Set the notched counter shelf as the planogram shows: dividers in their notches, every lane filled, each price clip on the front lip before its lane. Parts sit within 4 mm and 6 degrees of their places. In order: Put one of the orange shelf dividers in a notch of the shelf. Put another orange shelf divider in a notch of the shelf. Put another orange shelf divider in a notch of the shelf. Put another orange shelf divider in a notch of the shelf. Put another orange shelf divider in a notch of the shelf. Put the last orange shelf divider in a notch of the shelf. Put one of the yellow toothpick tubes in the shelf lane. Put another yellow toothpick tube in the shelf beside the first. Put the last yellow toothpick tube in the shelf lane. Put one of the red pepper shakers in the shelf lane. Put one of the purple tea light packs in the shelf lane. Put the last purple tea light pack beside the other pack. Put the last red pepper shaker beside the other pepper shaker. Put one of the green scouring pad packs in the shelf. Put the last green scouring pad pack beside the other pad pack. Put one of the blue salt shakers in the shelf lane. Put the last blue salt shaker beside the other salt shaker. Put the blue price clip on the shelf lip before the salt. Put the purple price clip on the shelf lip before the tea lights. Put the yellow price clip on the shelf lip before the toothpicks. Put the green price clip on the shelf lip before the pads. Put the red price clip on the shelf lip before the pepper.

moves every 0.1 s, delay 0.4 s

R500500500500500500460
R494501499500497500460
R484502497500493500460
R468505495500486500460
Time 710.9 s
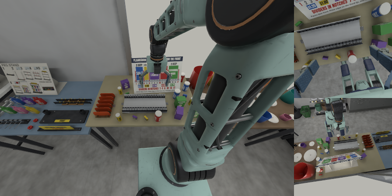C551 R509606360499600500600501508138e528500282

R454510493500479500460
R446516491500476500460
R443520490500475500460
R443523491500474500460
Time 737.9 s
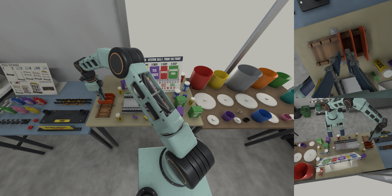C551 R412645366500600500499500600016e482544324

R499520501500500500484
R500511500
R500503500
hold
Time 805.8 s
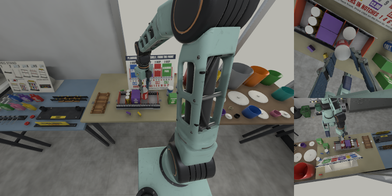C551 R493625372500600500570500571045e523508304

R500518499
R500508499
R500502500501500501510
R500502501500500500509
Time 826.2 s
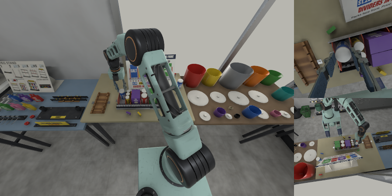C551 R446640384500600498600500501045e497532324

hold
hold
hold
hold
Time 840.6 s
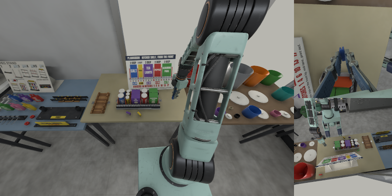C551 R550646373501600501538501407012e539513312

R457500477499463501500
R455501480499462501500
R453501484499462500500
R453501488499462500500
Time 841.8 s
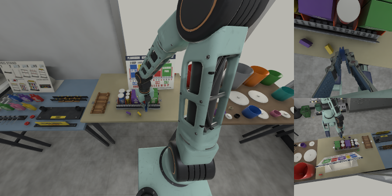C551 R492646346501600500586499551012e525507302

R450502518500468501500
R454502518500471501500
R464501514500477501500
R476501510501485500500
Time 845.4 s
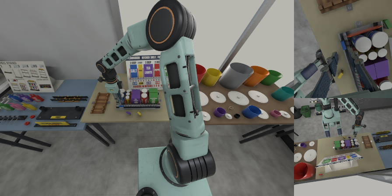C551 R449636355499600501505499600031e513519317

R513520489500510500500e499502502
R506510495500505499500
hold
hold
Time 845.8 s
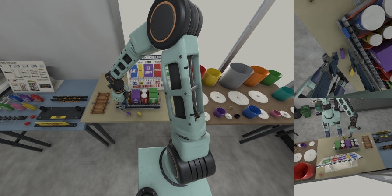C551 R459648346500600500532500595031e514516314

hold
R500508500
R500515500500501500500
R501516500
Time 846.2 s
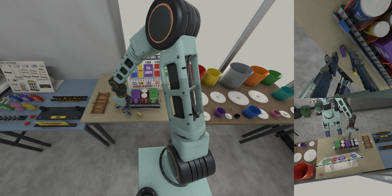C551 R461652344500600500538500592031e513517315

R501513500500501501478
R500507500
hold
hold
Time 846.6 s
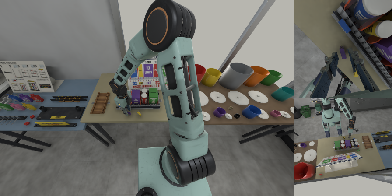C551 R462657344500600500539500592031e511519317

R500498500500500500496
R500490500
R500479500500500500496
R500472500
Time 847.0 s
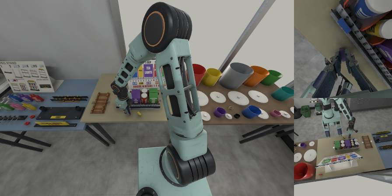C551 R461659344500600500540500592013e510520318

R504473503500497499500
R519481518500483499500
R534491533499469500500
R532500531498472500500
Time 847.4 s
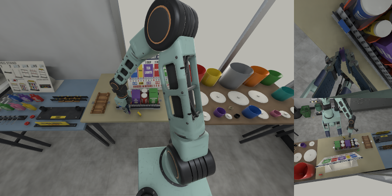C551 R462653344500600500540500592012e512517316

R521505520499481500500
R508504509501491499500
hold
hold
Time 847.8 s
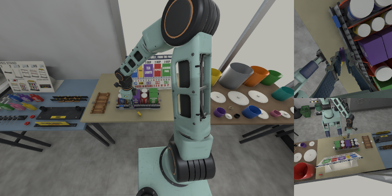C551 R471646354500600500511500599012e521515314

hold
R500506500
R500512500499500501500
R499517500
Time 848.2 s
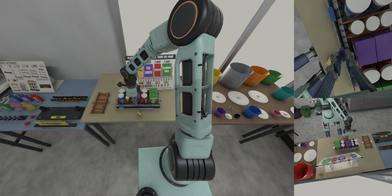C551 R474647357500600500499500600012e525517318

R500518501
R500515500
R500510500
hold
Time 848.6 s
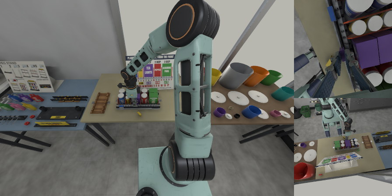C551 R474650357500600499499501600012e525518319

R500503500
hold
hold
R500503500500500500510
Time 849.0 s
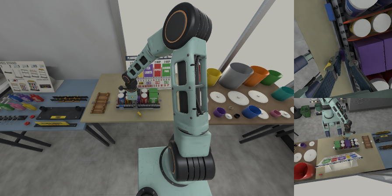C551 R474656357499600500499500600012e523521323

R500503500500500500504
hold
hold
hold
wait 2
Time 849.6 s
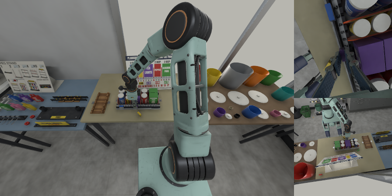C551 R474656357499600500499500600017e523521323

hold
R500490500
R500478500
R501464500
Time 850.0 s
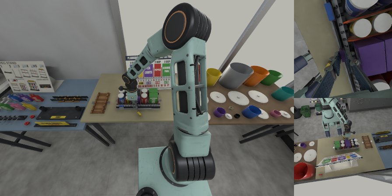C551 R474656357499600500499500600017e523521323

R500458499500501500515
R502467495500507499500
R505482490500516499500e504488484
R508501484500527500500e499492487
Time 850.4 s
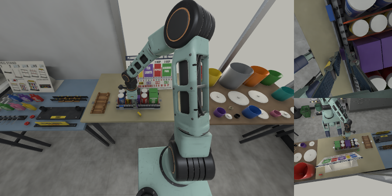C551 R474652357499600500499500600017e525519320

R512517480500535500500
R512526477500538500500
R511528478500537500500
R509523483500529500500
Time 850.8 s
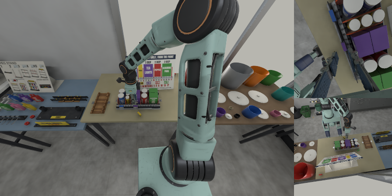C551 R475638355500600500511500599032e528512311

R506515489500519500500
R503508494500509500500
R501502498500503500500
hold
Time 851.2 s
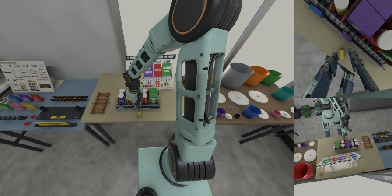C551 R480648346500600500561500579032e523510308

hold
R500508501
R501516501
R501517500
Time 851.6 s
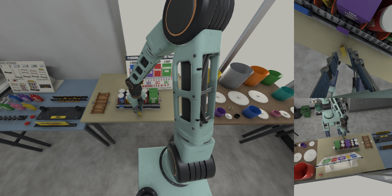C551 R482652343500600500574500567032e521511308

R501513499500500500478
hold
R500502501
R500500501
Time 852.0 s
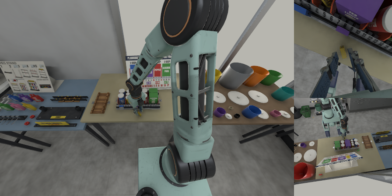C551 R482655343500600500574500567032e520512310

hold
R500500500500500500496
R500498500500500500496
R500489500500500500504
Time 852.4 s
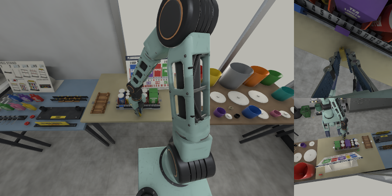C551 R482659343500600500574500567013e518514313

R499479500500499500500
R495472503500494500500
R488471508500487500500
R476480516499475500500
R466490523499464499500
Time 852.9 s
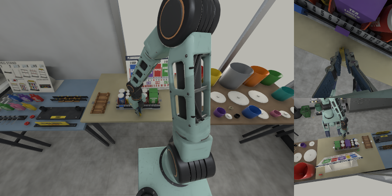C551 R483655343500600500574500567012e520512309

R463500525499460499500
R464504523500462500500
R473505518501471501500
R481504513501480501500
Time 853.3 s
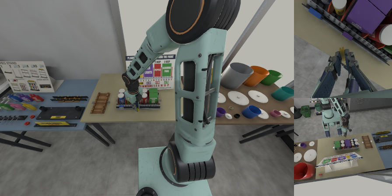C551 R475645348500600500552500585012e521512311

R491502506501489501500
hold
hold
hold
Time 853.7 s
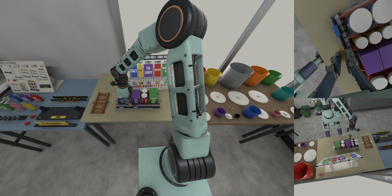C551 R462646356501600500508500600012e518519319

hold
R499506499
R499513497
R499518498
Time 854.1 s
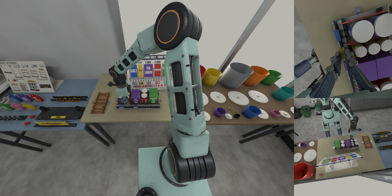C551 R460647357500600501498499600012e518521321

R500518499500501501500
R500515500
R500510500500500500500
R499505500
